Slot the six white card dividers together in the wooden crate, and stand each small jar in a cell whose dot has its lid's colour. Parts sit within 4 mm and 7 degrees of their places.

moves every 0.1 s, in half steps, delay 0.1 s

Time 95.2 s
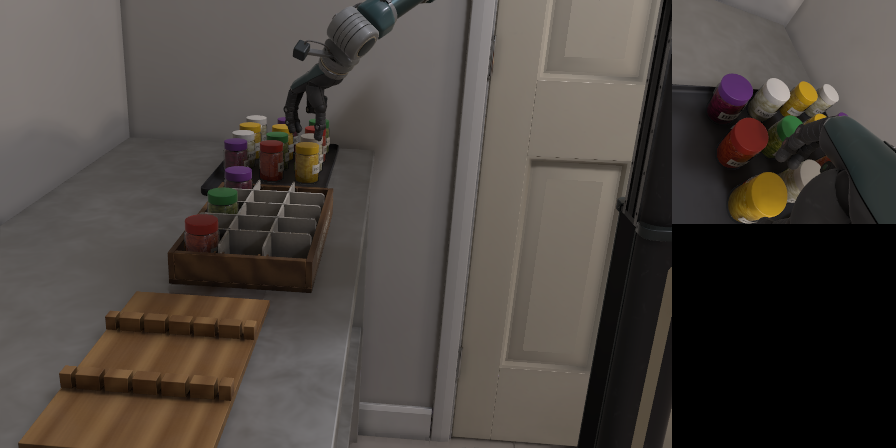C520 R492582600500600500436500577055t515512624i524581625m507582625r490541566l479539559e570496623

R502532506502500499500
R502540503
R503536501
R502522499
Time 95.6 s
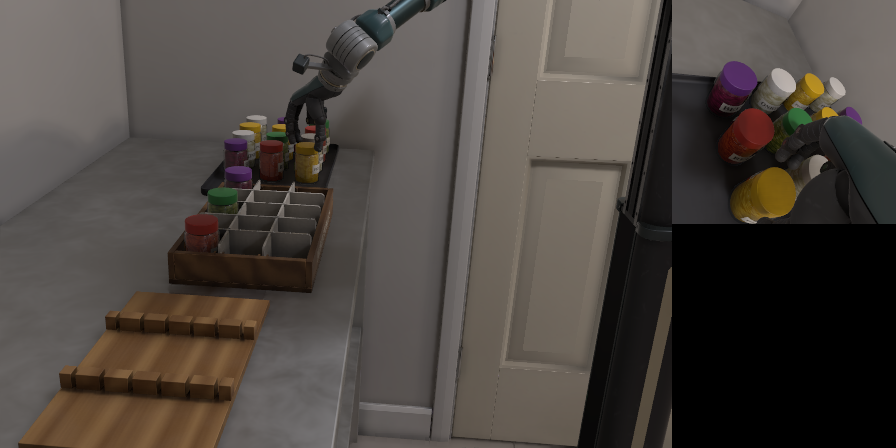C520 R492590602500600500436500577055t515512624i524581625m507582625r490541566l479539559e569499621

hold
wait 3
Rt500503500i500497500m500497500
Rt500505500i500495500m500495500
Rt500505500i500495500m500495500
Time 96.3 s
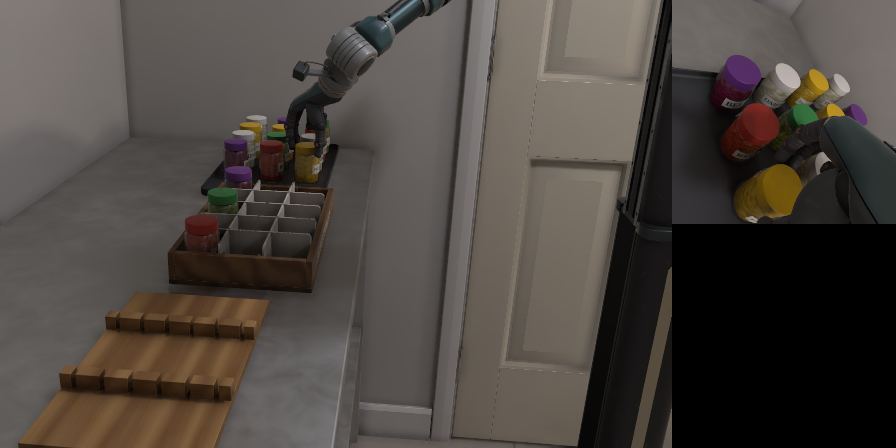C520 R492591602500600500436500577050t515514624i524579625m506580626r490541566l479539559e569500621

Rt500504500i500495500m500495500
Rt500504500i500495500m500495500
Rt500504500i500495500m500495500
Rt500499500i500495500m500499500
Rt500505499i500498499m500498499r500500499
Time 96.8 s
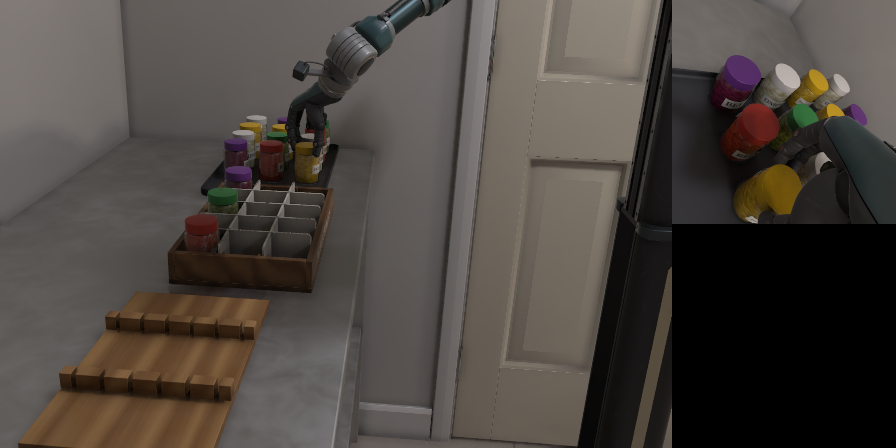C520 R492591602500600500436500577041t515517625i524573626m506574626r490541566l479539559e569500621

Rt500511498i499497499m500495498r500500497l500500498
Rt501517497i499495499m500493498l501500497
R502494496t501515497i499494499r500500497
R502472496i499492499m500492498r500500497l501501497
